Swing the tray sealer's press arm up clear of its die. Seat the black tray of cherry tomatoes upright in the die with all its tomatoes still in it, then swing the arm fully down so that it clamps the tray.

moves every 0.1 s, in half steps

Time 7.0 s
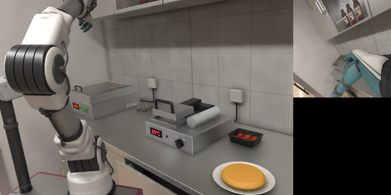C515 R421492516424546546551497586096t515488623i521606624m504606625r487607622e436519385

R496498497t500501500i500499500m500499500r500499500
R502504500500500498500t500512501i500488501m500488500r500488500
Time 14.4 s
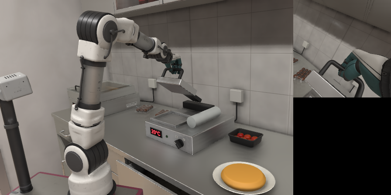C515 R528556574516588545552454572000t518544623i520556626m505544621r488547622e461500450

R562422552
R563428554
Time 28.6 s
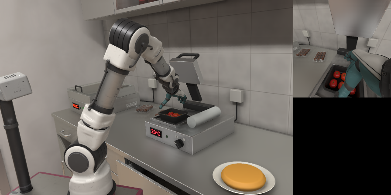C515 R520599566468586541576497565096t515474616i521618617m504619618r487619614e483508450

hold
R496494497t500503501i500494504m500493504r500494504
R494482497500500498500t500512507i500488507m500487507r500488507
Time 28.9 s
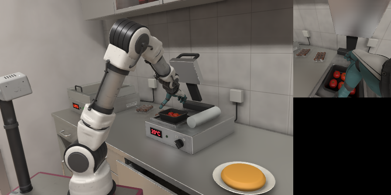C515 R520598566468586541576497565096t515476616i521617618m504617619r487618615e483508450

R491466494501498494500i500488507m500488506r500488507
R488440490502498488500t500510505i500488505m500488503r500488504
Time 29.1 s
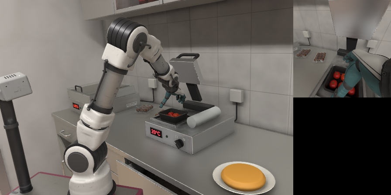C515 R519596566470586541575496565096t515484621i521608623m504608624r487609620e481507449

R487420483505498485500t500512503i500488502m500489501r500489501
R483404483505496483500t500511502i500490501m500487500r500488500
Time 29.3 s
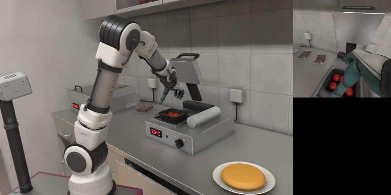C515 R518588564474587542575491566096t515489623i521600625m504601625r487602622e475505446

R481396482505496483500i500488500m500487500r500488500
R484392485506496481500t500502500i500488500m500488500r500488500
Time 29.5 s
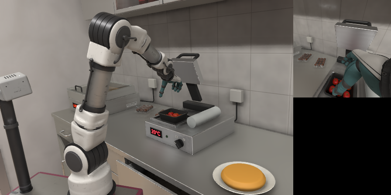C515 R517578563479588543573485567081t515497625i521594625m504592625r487594621e468502442

R488392488504496480500t500511500i500488500m500488500r500488500
R497390495506496481500t500511500i500488500m500488500r500488500
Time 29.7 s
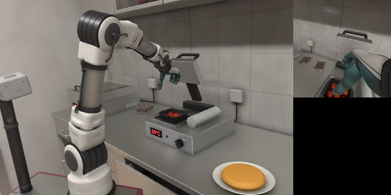C515 R516567562485589544571479567071t515499625i521585625m504585625r487586621e461501439

R504390503506496481500t500511500i500489500m500489500r500489500
R514392511506496479500t500510500i500495500m500495500r500495500
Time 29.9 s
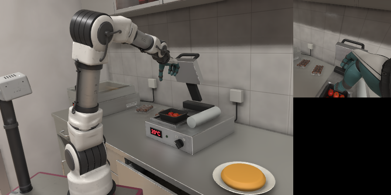C515 R517559562489589545569475568058t515506625i521580625m505579625r487581622e457500437

R519394518506496479500t500510500i500496500m499497500r500496500
R528400525506496481500t500499500i500499500m499500500
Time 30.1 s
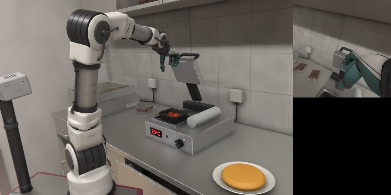C515 R520546564496588547565467568047t515514625i521576625m504575625r487577622e456500438

R533408530505496483500t501507499i500493499m500496499
R540422536505496485500t500504500i500499500m500499500e510498545
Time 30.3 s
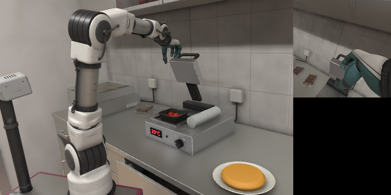C515 R524536567501588548562462569046t515514625i521574625m504575625r487575622e456499441

R544436537504498487500t501511499i500495499m500498500e524502545
R552454540504498489500t500502500i500503500m500501501e555512534
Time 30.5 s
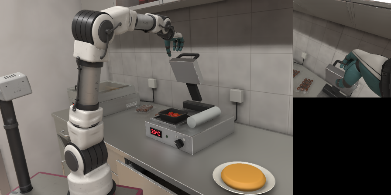C515 R528530571505587549559458569038t515519624i521572625m504573625r487575622e458499446

R559472543504498491500e576520530
R565488546501500492500e579524537
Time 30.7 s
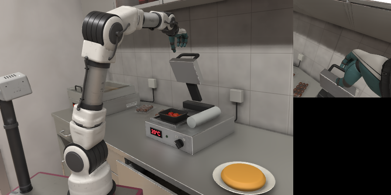C515 R535527575507586550557456569038t515521624i521573625m504574625r487575622e466501449

R566498551501500492500e577528545
R560512550e569530547
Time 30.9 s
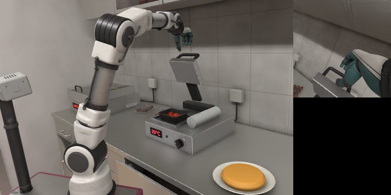C515 R542526581509586550556454569039t515520624i521574625m504574625r487575622e474504453

R550526548503500496500
R532530538
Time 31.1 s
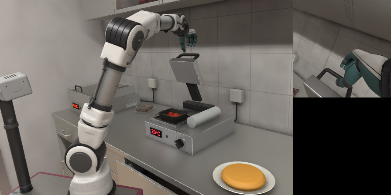C515 R548529586510586550556453569040t515520624i521574625m504574625r487575622e480507458

R517526528
R504516513500500498500
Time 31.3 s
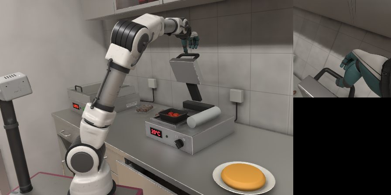C515 R551533589510586551555453569040t515520624i521574625m504574625r487575622e483509460

hold
R496500499
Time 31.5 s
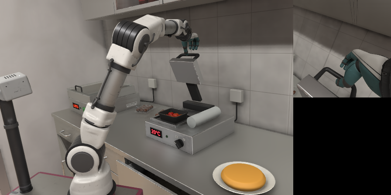C515 R551534590510586551555453569040t515520624i521574625m504574625r487575622e483509461

hold
hold
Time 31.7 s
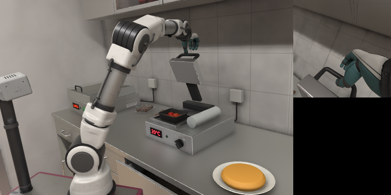C515 R551534590511586551555452569040t515520624i521574625m504574625r487575622e483509461

R497504504500496500500t500505500i500496500m500495500r500495500
R497514508500494500500
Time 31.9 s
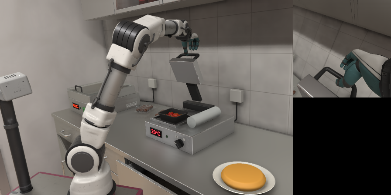C515 R551534590510586551555452569039t515520624i521574625m504574625r487575622e484509461

R498524512500492500500m500495500r500495500
R496526513500490500500t500504500i500496500m500494500r500495500
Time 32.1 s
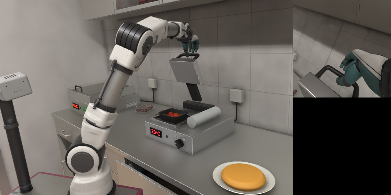C515 R551537591509586551553453571031t515524624i521571625m504569625r487570622e487511461

R500524512500490500500m500495500r500495500
R500518510t500504500i500497500m500494499r500495500
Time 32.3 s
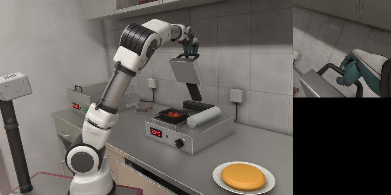C515 R551539593507586551551453572027t515525624i521569625m504566626r487568622e490513461

R497508506500496500500t500504500i500497501m500494500r500495500
Rt500504500i500497500m500495500r500495500
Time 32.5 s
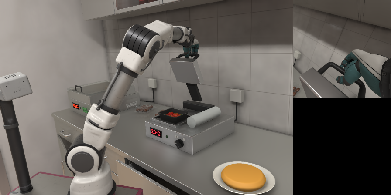C515 R551541594506586551549453573023t515527624i521567625m504563625r487565622e492514461

Rt500504500i500496500m500495500r500495500
Rt500504500i500494500m500495500r500495500
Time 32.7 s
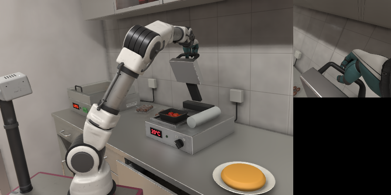C515 R551542594506586551549453574016t516531624i521565625m504559625r487561622e492514461

Rt499504500m500495500r500495500
Rt499504500i500495500m500495500r500495500
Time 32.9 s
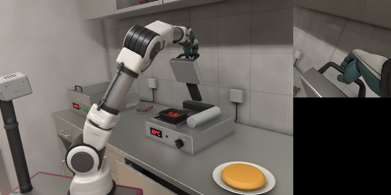C515 R551542594506586551549453574011t515533624i521561626m504556625r487558622e492514461

Rt500504500i500494500m500495500r500495500
R494496497t500505500i500494500m500496500r500495500
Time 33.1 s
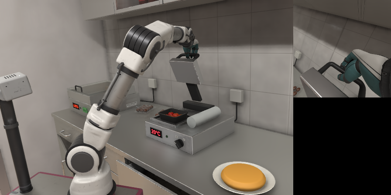C515 R551542594506586551549453573007t515535624i521559626m504554625r487555622e492514461

R486500489t500505500i500499500
R471504479502500498500t500505500
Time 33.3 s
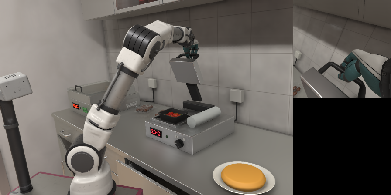C515 R550542593506586551549453573002t515538625i521559627m504551626r487552622e491514461

R456510463t501506498i499491497m500498499r500495500
R442516453t502519492i499482494m500494497
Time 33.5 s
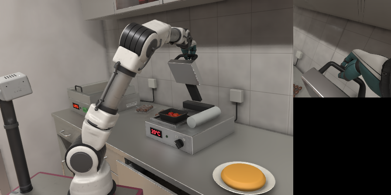C515 R547543590506585552549452573000t515540624i521560627m504550625r487551622e488511457

R433524445502500498500t504530483i498475489m501491494
R429532442t504533481i498476489m501491495
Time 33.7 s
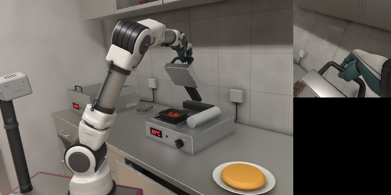C515 R540546585507585553549451572000t516542623i522557626m504547623r487547622e483508451

R429538442i497475489
R431542445500500498500t503529484
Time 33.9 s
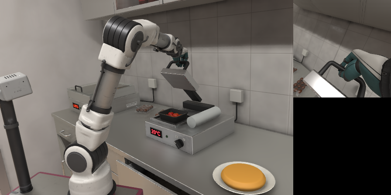C515 R534551579507584553549450572000t517545622i522556626m505544622r487547622e477506445

R432548447502500498500t503528485
R434554447
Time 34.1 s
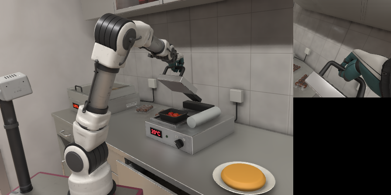C515 R527557574508584554549449571000t516544622i522556626m505543622r487547622e472504441

R440560452
R443564455500498498500
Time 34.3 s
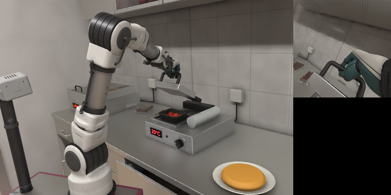C515 R522564569508583555549449570000t516545622i522556626m505543622r487547622e469503438

R446570460
R452572463502498498500
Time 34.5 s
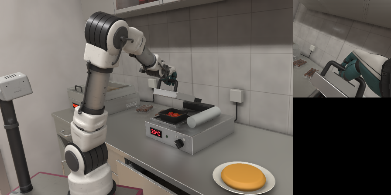C515 R517572565509583555549448570000t516545622i522556626m505543622r487547622e468503437

R461564470
R468558476
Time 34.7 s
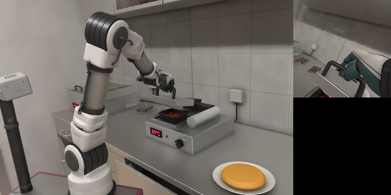C515 R514580562509582556549447569000t516545622i522556626m505543622r487547622e468503437

R475542483
R480532486t502526485i498476488
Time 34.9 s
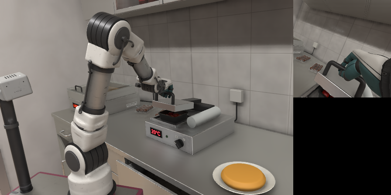C515 R512585561509582556549447569000t516546622i522556626m505543622r487547622e469503438

R483522491
R485522491500498498500
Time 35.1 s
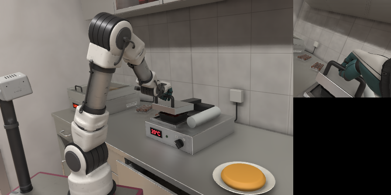C515 R511589560509582556549447570000t516546622i520556625m505543622r487547622e470504439

R487518492
R489518492
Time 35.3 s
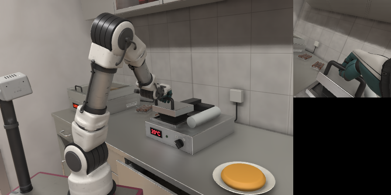C515 R510592560509582557549447569000t516546622i520556625m504543622r487547622e472504440

R489516492i499475489
R491512494
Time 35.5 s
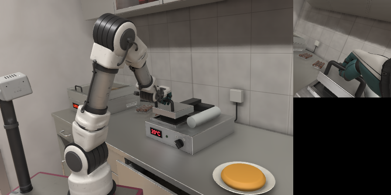C515 R510594559509582557549446569000t516547621i520556625m504543622r487547622e473504440

R491506494t502524487i499474488
hold
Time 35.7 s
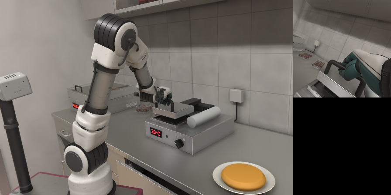C515 R510594559509582557549446569000t516549621i521558626m505543622r487547622e474505441

Rt501520489i497472487
hold
Rt500515492i498478490
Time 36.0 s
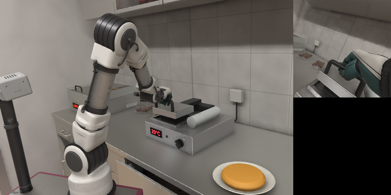C515 R510594559509582557549447569000t517549621i522558626m505543621r487547622e473505441

R491496496t500505498i499492498m500499500
R489490496t499499500i498501500m500502500r500501500
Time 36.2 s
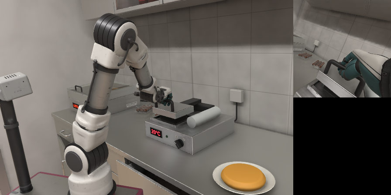C515 R510594559509582556549447569000t518549621i524560627m505542621r487547622e473504440

R487478492t498497500i496502500m500505501r500504500
R489468484t499495500i499503499m500506501r500506500
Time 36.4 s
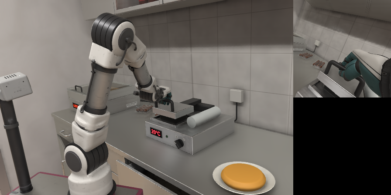C515 R509593558509582556549447570000t517547621i521563627m504545622r487548622e472504439

R491454474t498478502i499513498m499525503r499523500
R490442468t498462501i499517497m500536500r499527501
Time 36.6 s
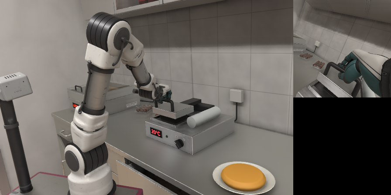C515 R509589555509582556548447570020t516534623i521572626m503566627r487562622e469504436

R484430463t499462500i499520496m501529497r498529500
R482432464t500482501i500510499m501517498r501514499
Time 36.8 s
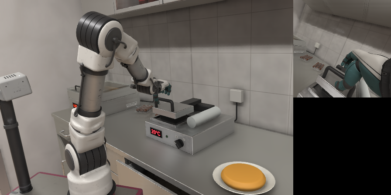C515 R507582552509582556548447570062t515508623i520585624m504585625r486580622e464503429

R467430470t500499501i501501501m500501500r501507499
R452430475i501496502m500496501r502501499
